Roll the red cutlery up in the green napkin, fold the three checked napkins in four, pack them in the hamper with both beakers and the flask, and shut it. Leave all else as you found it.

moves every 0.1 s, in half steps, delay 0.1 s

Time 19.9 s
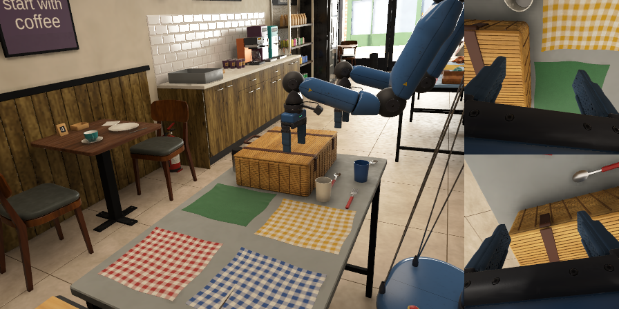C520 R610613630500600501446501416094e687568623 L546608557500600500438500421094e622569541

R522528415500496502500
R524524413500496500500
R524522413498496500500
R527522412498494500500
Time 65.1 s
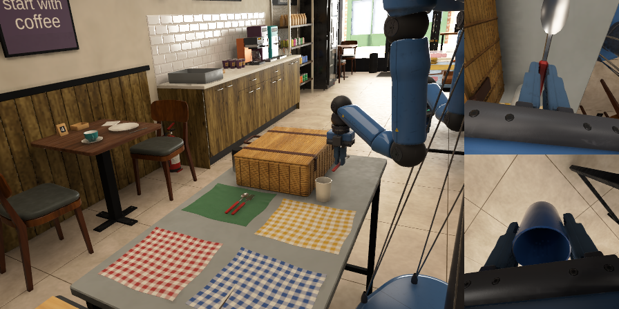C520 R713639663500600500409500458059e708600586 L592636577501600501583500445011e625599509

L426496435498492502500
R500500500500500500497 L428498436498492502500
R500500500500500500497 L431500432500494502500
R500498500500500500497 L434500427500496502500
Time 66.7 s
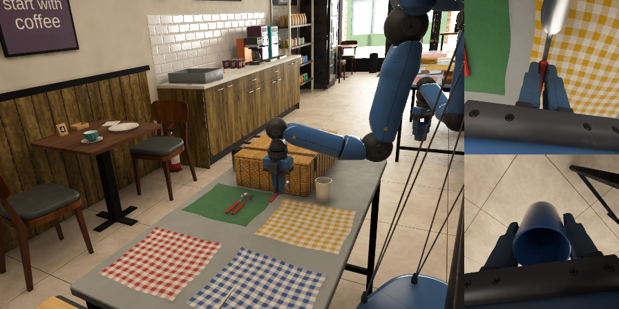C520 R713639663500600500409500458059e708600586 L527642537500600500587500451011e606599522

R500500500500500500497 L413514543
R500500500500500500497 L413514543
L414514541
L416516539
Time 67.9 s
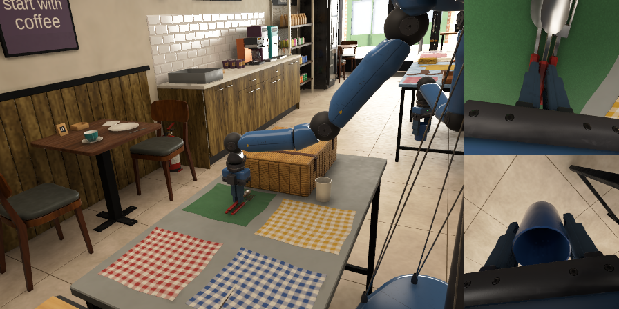C520 R713639663500600500409500458059e708600586 L492658554500600501587500451011e568583534

R500500500500500500497
R500500500500500500497
L502500498500500500510
R500498500500500500497 L502500498500500500509
R500498500500500500497
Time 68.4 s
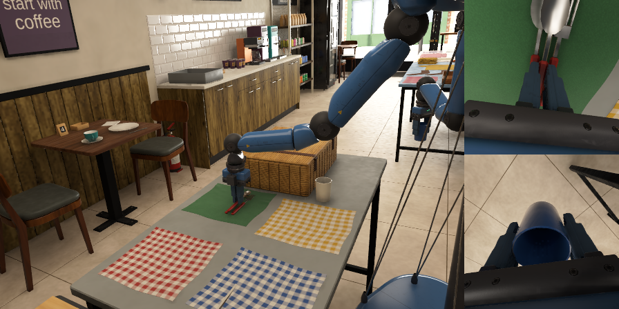C520 R713639663500600500409500458059e708600586 L492658554500600501587501451011e568583534

R500498500500500500497
R500500498500500500497
R500500498500500500497
hold
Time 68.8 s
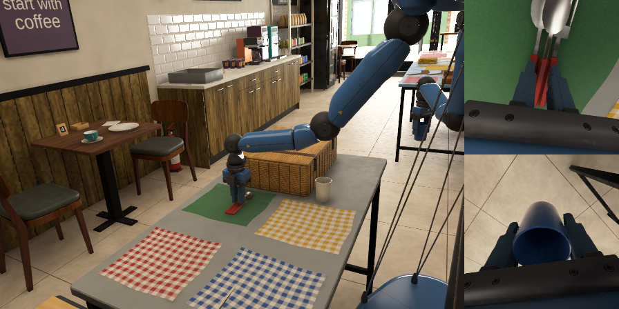C520 R713639663500600500409500458059e708600586 L492658554500600500587500451020e568583534

R500498500500500500497
R500498500500500500497
R500498500500500500497
R500500500500500500497
R500500500500500500497 L500496500
L498486500
R500498500500500500497 L500474500
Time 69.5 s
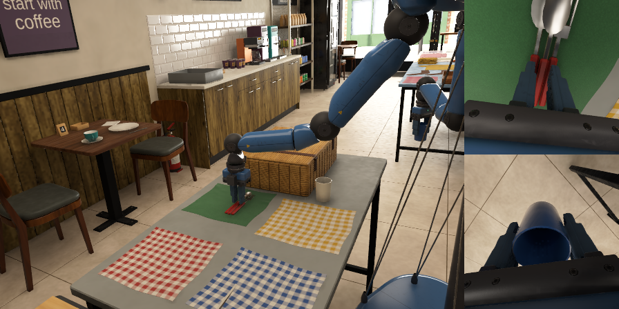C520 R713639663500600500409500458059e708600586 L492658554500600501587500451020e568583534

R502498500500500500497 L507456497500502500500
R502498500500500500497 L515446495500508500507
L533456487500518498500
R500500500500500500497 L551472482500528498513
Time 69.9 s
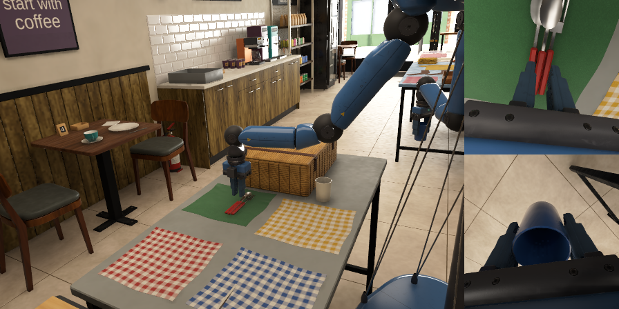C520 R713639663500600500409500458059e708600586 L494649554499600501586501449020e571585533

R500500498500500500497 L559484480498534500500
R500498498500500500497 L562490478498534500505
R500498500500500500497 L562492478500532500500
R500500500500500500497 L559490480500532500506
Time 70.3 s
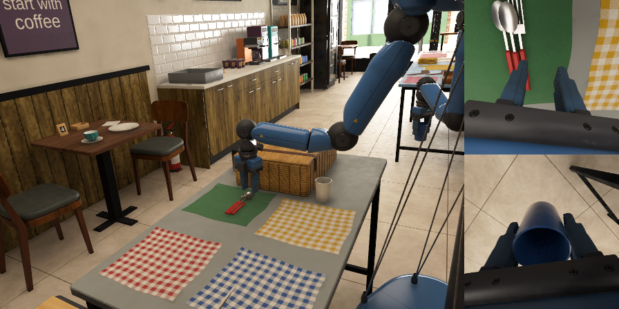C520 R713639663500600500409500458059e708600586 L506644549500600500571500430038e583592529

R500500500500500500497 L559490480500534498500
L559490480500534498505
R500498500500500500497 L557490479500532500500
R500498500500500500497 L557490479500532500506
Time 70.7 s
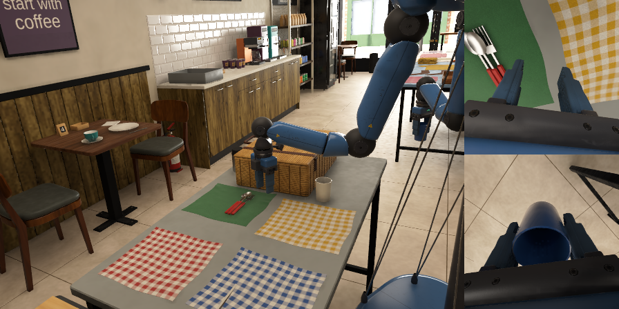C520 R713639663500600500409500458059e708600586 L519642545500600501551501414049e596597526

R500498500500500500497 L560490478498532500500
R500500500500500500497 L560490478498532500505
R500500500502500500497 L559490480500532498500
L559490480500532498506
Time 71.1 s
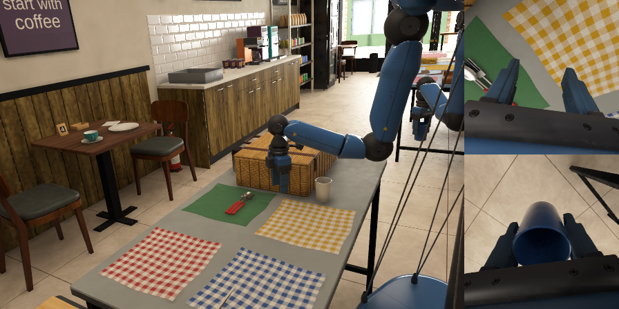C520 R713639663500600500409500458059e708600586 L534639539500600500525500403060e611600522

L557490483500534500500
R500498500500500500497 L556492487500534500505
R500498500500500500497 L554492497500532500500
R500498500500500500497 L552492507498532500506
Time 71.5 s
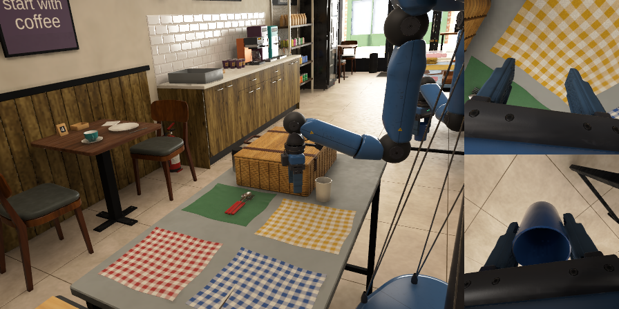C520 R713639663500600501409501458059e708600586 L545637536500600501503501400071e621600520

R500500500500500500497 L548494516498532498500
R500500500500500500497 L546496524500532498505
L542496531500532500500
R500498498500500500497 L541498537500532500505
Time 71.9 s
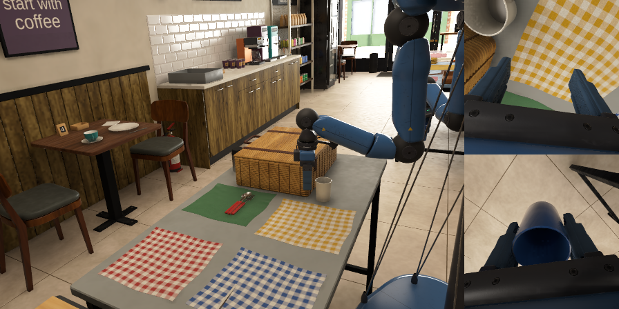C520 R713639663500600501409501458059e708600586 L556636540500600500478500402082e629600517

R500498498500500500497 L544500542500532500500
R500500500500500500497 L543500546502530500500
R500500500500500502497 L542506544502520498500
L539510539500508498500
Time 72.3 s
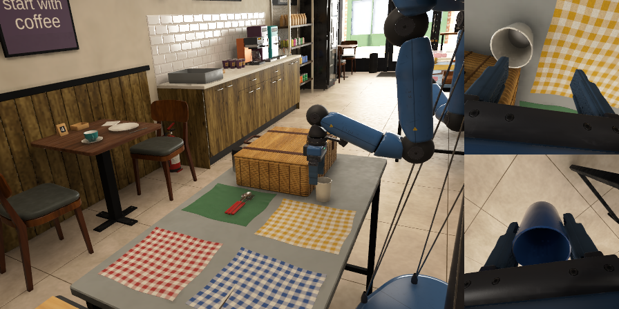C520 R713639663500600501409501458059e708600586 L566636549499600500455500411087e634599512

R500498500500500500497 L531510529
R500498500500498498497 L519508518
L508504510
R500500500500500500500
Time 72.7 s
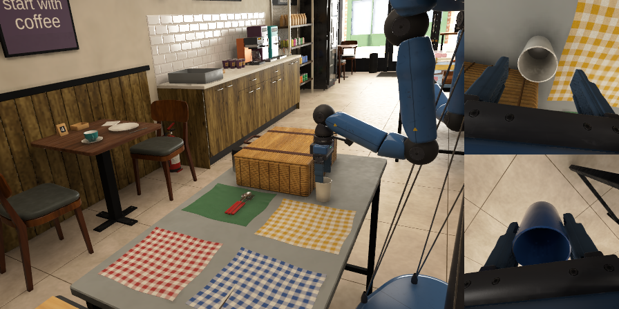C520 R713639663500600501409500458059e708600586 L572638555500600500452500412087e634598509

hold
R500498500500500500497
R500498500500500500497 L500502500500502500500
R500498500500500500497 L500510500
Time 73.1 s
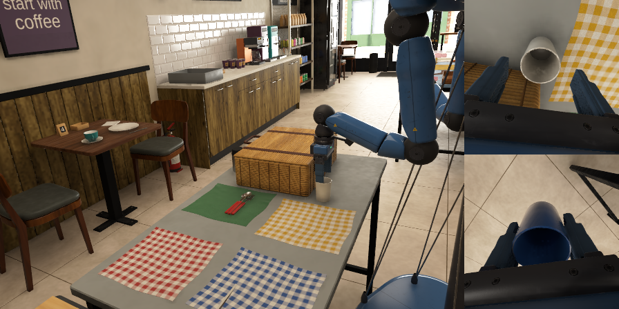C520 R713639663500600500409500458059e708600586 L573638556500600500452500412087e634598509

R500500500500500500497 L500522500500500500497
R500500500500500500497 L500536500
L500544500500500500494
R500498498500500500497 L500546500
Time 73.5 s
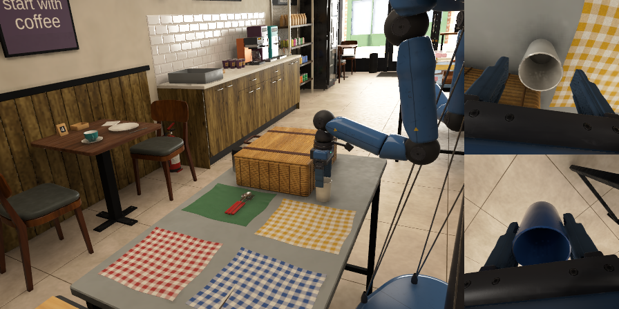C520 R713639663500600500409500458059e708600586 L573644556500600500451500413087e635598508

R500498498500500500497 L500544502
R500498500500500500497 L500536502
R500500500500500500497 L500524500
R500500500 L500512498
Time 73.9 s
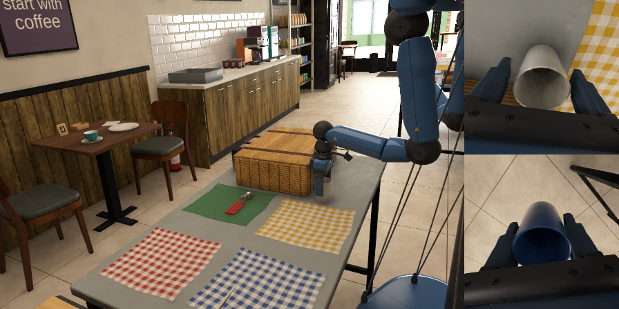C520 R713639663500600500409500458059e708600586 L572654556500600500451500413081e636598508

hold
R500498500500500500497
R500498500500500500497
R500498500500500500497 L500500500500500500497
R500500500500500500497 L500500500500500500497
R500500500500500500497
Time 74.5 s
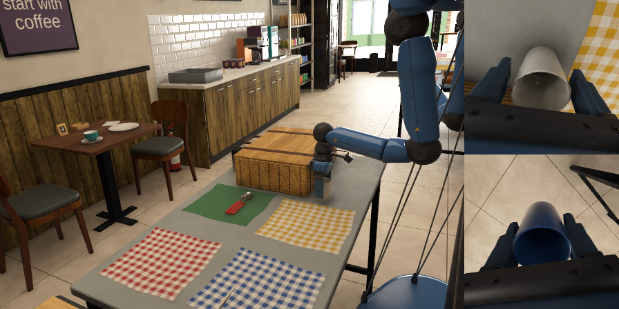C520 R713639663500600500409500458059e708600586 L572654556500600500451500413081e636598508

R500498500500500500497 L500498500500500500497
R500498500500500500497
R500500500500500500497 L500500500502500500497
R500500498500500500497
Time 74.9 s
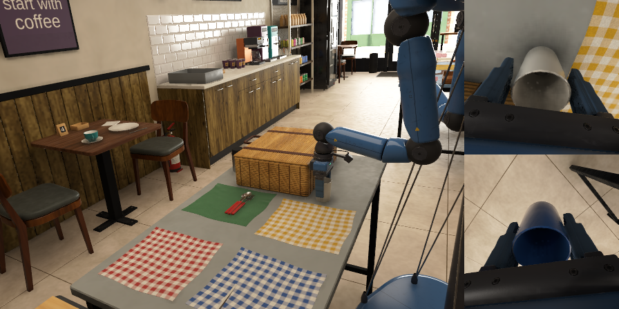C520 R713639663500600500409500458059e708600586 L572654556500600500451500413075e636598508

R500498498500500500497 L500500500500500500497
R500498500500500500497
R500498500500500500497 L500498500500500500497
R500500500500500500497
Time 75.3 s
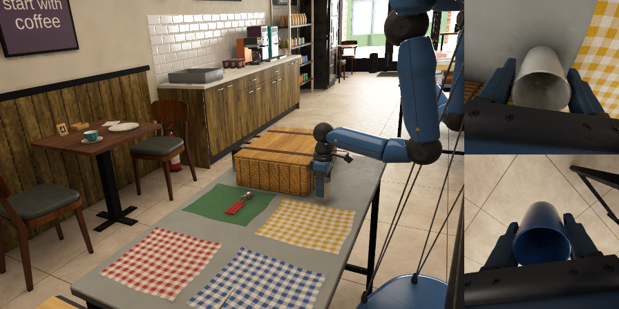C520 R713639663500600500409500458059e708600586 L572654556500600501451501413069e636598508

R500500500500500500497 L500500500500500500497
R500498500500500500497
R500498500500500500497 L500500500500500500497
R500500500500500500497
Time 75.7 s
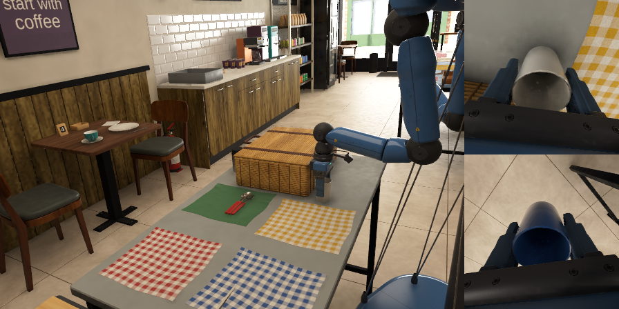C520 R713639663500600500409500458059e708600586 L572654556500600501451501413063e636598508

R500500500500500500497 L500500500500500500497
R500498500500500500497
R498498500500500500497 L500500500500500500497
R498500500500500500497 L500500500500500500497
R500500498500500500497 L500500500500500500497
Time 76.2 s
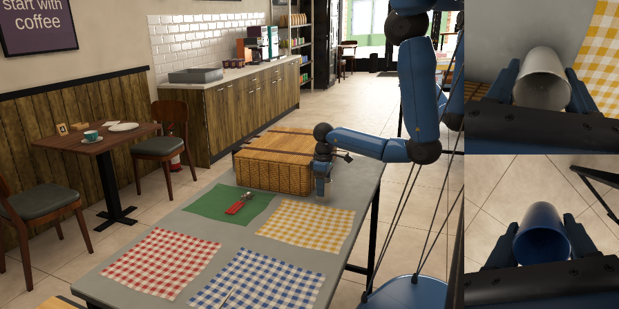C520 R712639663500600500409500458059e708600586 L572654556500600501451501413059e636598508

L500500500500500500497
R500498500 L500500500500500500497
R500498500500500500497 L500500500500500500497
R500498500500500500497 L500498500500500500497
R500500500500500500497 L500488500500500500497
R500500500500500500497 L500476500500500500497
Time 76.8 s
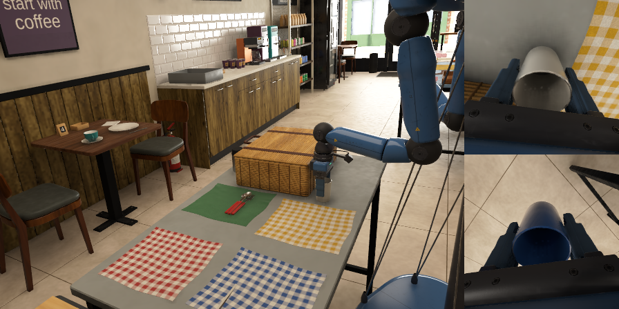C520 R713639663500600500409500458059e708600586 L572654556500600501451501413059e636598508

L500460500500500500497
R500498500500500500497 L500450498500500500497
R500498500500500500497 L500446498500500500497
R500498500500500500497 L500450500500500500497
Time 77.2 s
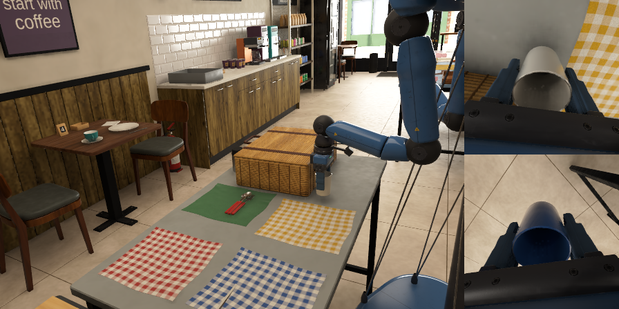C520 R713639663500600500409500458059e708600586 L572646556500600501451501413059e636598508

R500500500500500500497 L500462500500500500497
R500500500500500500497 L500474500498500500497
R500498500500500500497 L500486500498500500497
R500498500500500500497 L500494500500500500497
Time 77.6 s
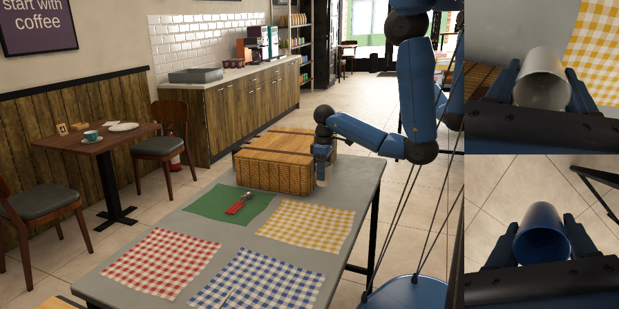C520 R713639663500600500409500458059e708600586 L572637556500600500451500413059e634599509

R500500500500500500497 L500498500500500500497
R500500498500500500497
R500498498500500500497 L500500500500500500497
R500490500500500500497e500492500 L500492500502500500497e502490500
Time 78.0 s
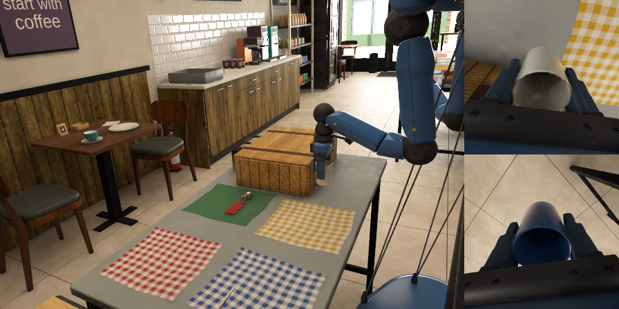C520 R713639663500600500409500458059e708600586 L573637556500600500451500413059e634599509

R500476500500500500497e500476500 L500476500e502476500
R500462500500500500497e500464500 L500462500500500500500e500464502
R500452500500500500497e500460502 L500452498e498460502
R500448500500500500497e499460504 L500450498500500500497e498460502
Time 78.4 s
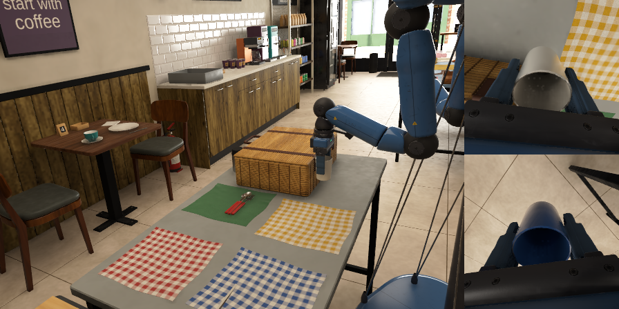C520 R713632663500600500409500458059e708596586 L572631556500600500451500413059e634594509

R500456500500500500497e500460502 L500456500500500500497e498460502
R500460500500500500497e500460500 L500460500e498460502
R500460498e500460500 L500460500e500460500
R502460500e500460500 L500460500500500500497e500460500
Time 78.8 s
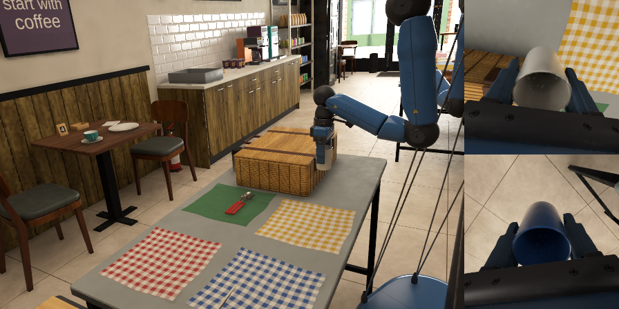C520 R712622663500600500409500458059e708587586 L572621556500600500451500413059e634585510

R502462500e500460500 L500460500e500460500
R500466500e500460498 L500466498e502460498
R500478498e499466496 L500478498e503464497
hold
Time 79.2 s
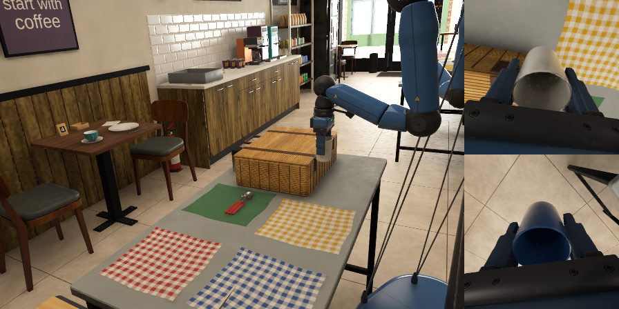C520 R713615663500600500409500458059e708578586 L572613556500600500451500413059e634576509

R500498500
hold
R500496500500500500497
R500498500500500500497
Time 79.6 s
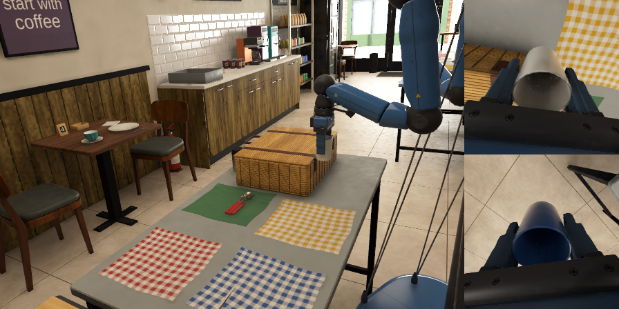C520 R713614663500600500409500458059e708576586 L572612556500600500451500413059e634574509

R500498500500500500497
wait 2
R500498500500500500497
R500500500500500500497 B500498501
R500500500500500500497 B499494504
B498488508
B497483511
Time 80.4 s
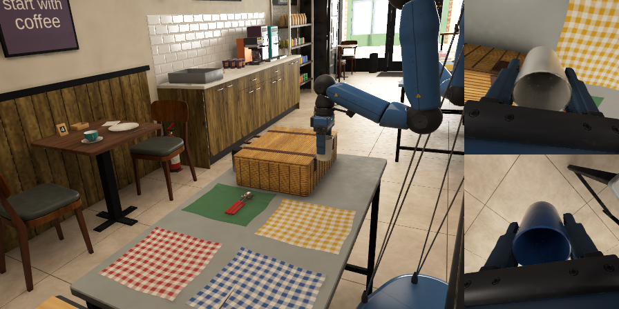C520 R713614664501600500410501457059e708576587 L573613556500600500452500412059e635574510

B496478513
R504500501500500502497 B496474516
R504500501500500502497 B496469520
R502500500500500500497 B495465523
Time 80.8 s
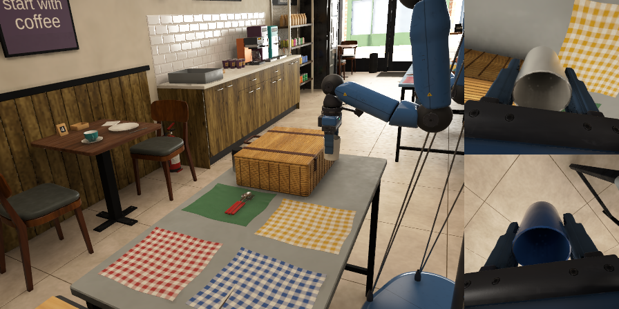C520 R716614669500600500411500454059e715576592 L581612556500600500455500411059e645574512

B494462525
B494459526
R502498500500500500497 B494456528
R502498500500500500497 B494453530
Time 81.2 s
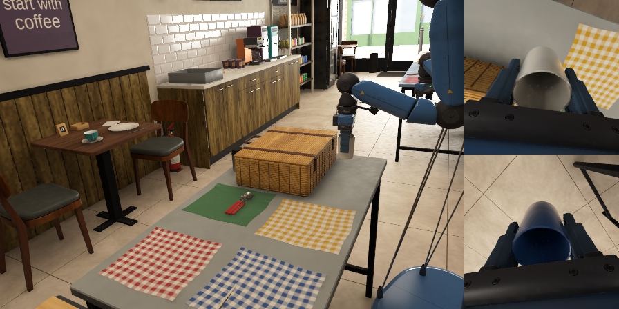C520 R720614680500600500415500447059e725576603 L594613557500600500462500407059e661574518

R502500502500500500497 L502498502 B493451532
R500500502500500500497 B493449533
B493448533
R500500500500500500497 B493448533
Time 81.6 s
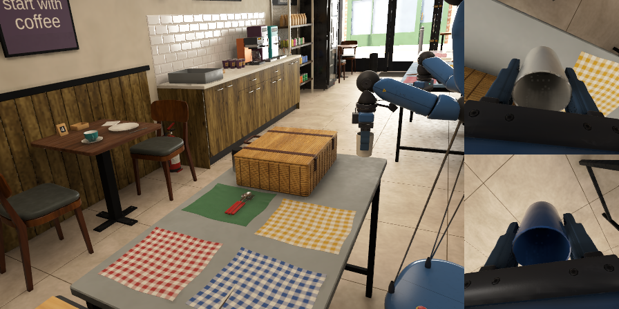C520 R725614695500600500421500439059e738576618 L612612560500600500471500404059e682574527

R500500500500500500497 B493448533
B493449533
B493450533
R500500500500500500497 B493451532
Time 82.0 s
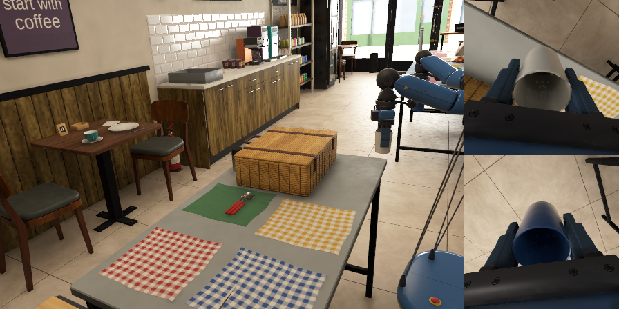C520 R729614710500600500427500431059e749576635 L630612565500600500481500402059e703574539

R500498500500500500497 B494453530
R500498500500500500497 B494456528
R498498500500500500497 B494459527
R498498500500500500497 B494462525
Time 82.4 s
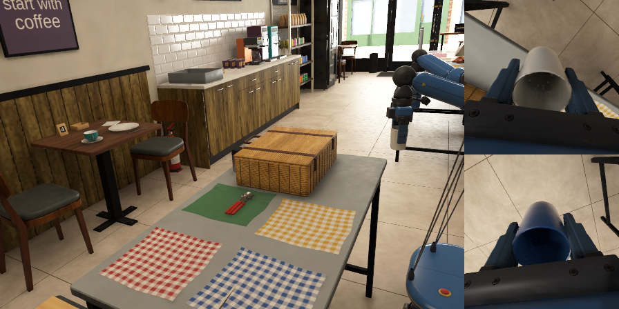C520 R731614725500600500434500425059e758576652 L646612570500600500491500400059e721574552

R498498498500500500497 B495466522
B496470519
R498498498500500500497 B496474517
R498498498500500500497 B497479514
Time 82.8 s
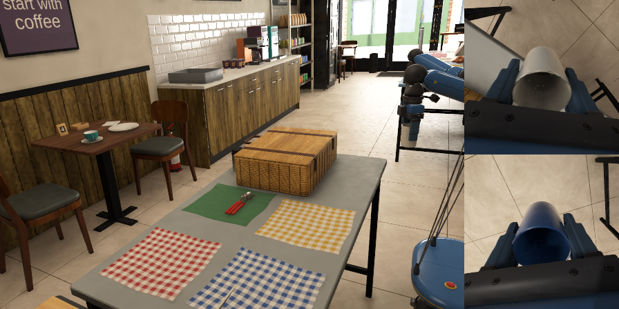C520 R731614736500600500440500420059e763576665 L658612576500600500498500400059e734574563

R498498498500500500497 B497484510
R498498498500500500497 B498489507
R498498498500500500497 B499494504
R498498498500500500497
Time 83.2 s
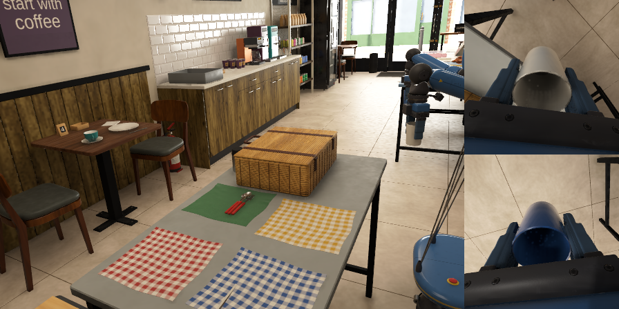C520 R731614741500600500442500418059e766576672 L663612579500600500501500400059e740574568

R498498498500500500497 L498500498500500500497 B500498502
R498498498502500500497 L498500498500500500497 B500494505
R500500500500500500497 L500500500500500500497 B500490507
B501487509
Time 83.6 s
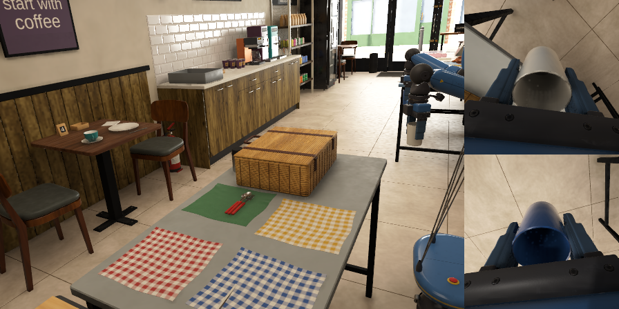C520 R730614742500600500443500418059e766576673 L664613578500600500502500400059e741574569

R503500505500500500497 B501484512
R502500502500500500497 B501481515
B501479517
R500498500500500500497 B501476519
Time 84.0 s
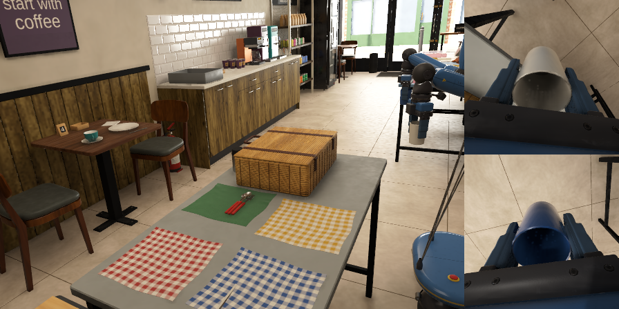C520 R728614747500600500446500416059e766576679 L668612582500600500506500400059e745574575

R500498500500500500497 B501473522
B501471524
R502502502500500500497 B502468526
R502500502500500500497 B502465528
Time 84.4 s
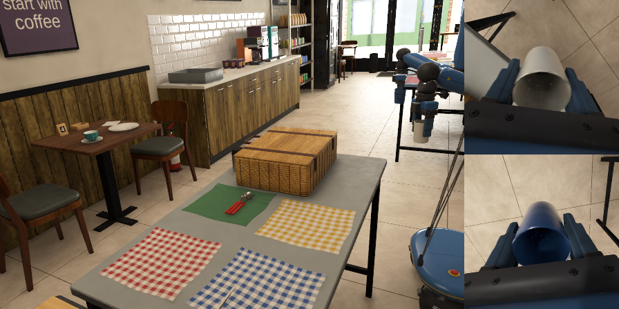C520 R724614755500600500452500412059e766576690 L674613586500600500512500401059e752574585

R500500502500500500497 B502462530
R500500502500500500497 B502460532
B503458534
R500500500500500500497 B503456536
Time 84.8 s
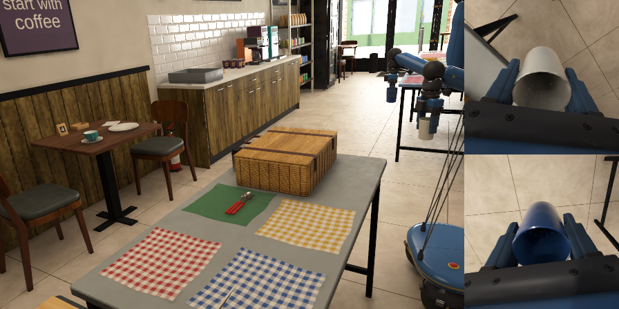C520 R716614767500600500460500408059e764576706 L682612594500600500521500402059e760574600

R500500500500500500497 B503453537
R500500502500500500497 B503451539
R500500502500500500497 B503450540
R500500502500500500497 B504448542
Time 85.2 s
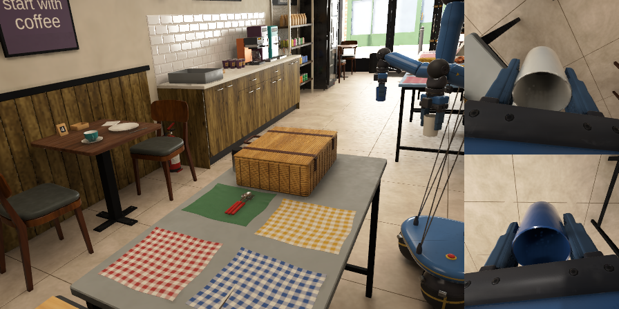C520 R705614780500600501471500404059e760576725 L692613604500600500533500405059e768574619

R500498500500500500497 B504446543
R500498500500500500497 B504445544
R500500502498500500497 B504444545
R500500502498500500497 B504443546
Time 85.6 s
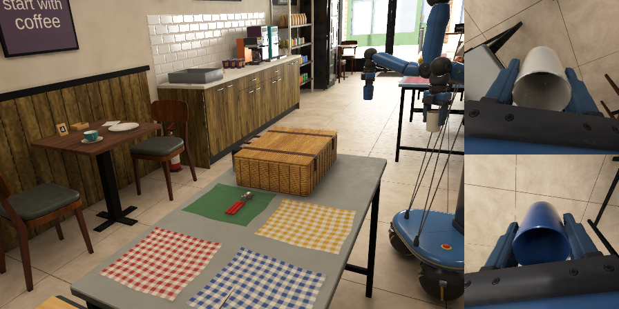C520 R689614795500600500486500401059e750576752 L702612619500600500546500411059e776574648

R498500500500500500497 B504442547
R498500500500500500497 B504441547
R500500500500500500497 B505440548
R500500500500500500497 B505439549
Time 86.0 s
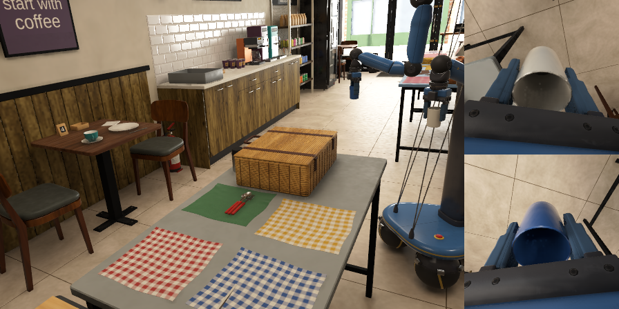C520 R674614806500600500498500400059e741576768 L709612633500600500557500418059e778574668

R498500500500500500497 B505440549
R498500500500500500497 B504440548
R500498500500500500497 B504440548
R500498500500500500497 B504439549
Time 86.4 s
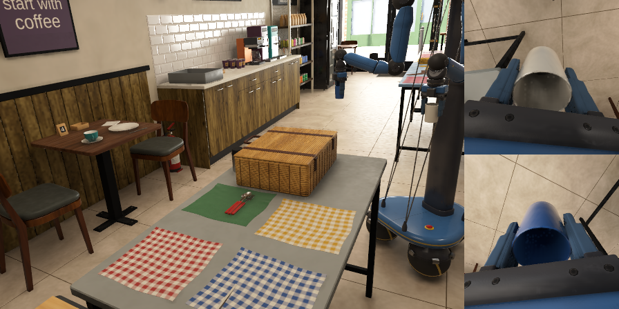C520 R654614816500600500514500401059e726576788 L715612650500600500569500428059e778574695

R500500500500500500497 B505440549
R498500500500500500497 B505440548
R498500500500500500497 B504441547
R498500498500500500497 B504441547
